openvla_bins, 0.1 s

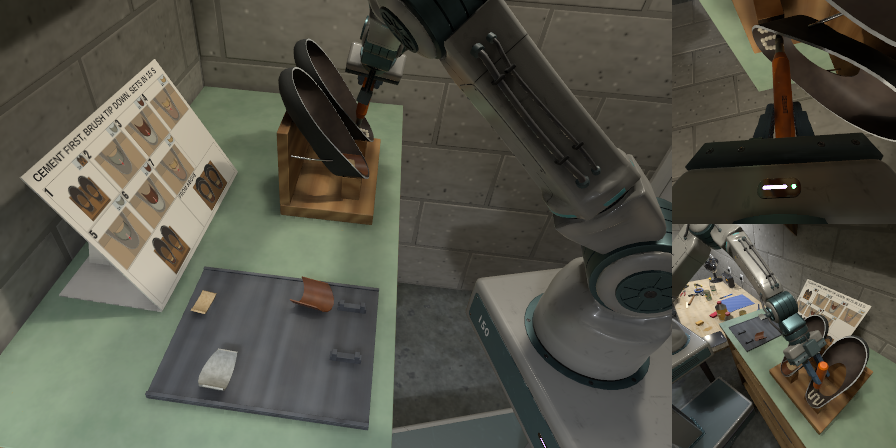R 74 -313 1021, -5 5 100, -97 -23 -4, 25. Camera 665, 4 -75 -66

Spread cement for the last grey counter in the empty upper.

139 124 116 127 128 128 0
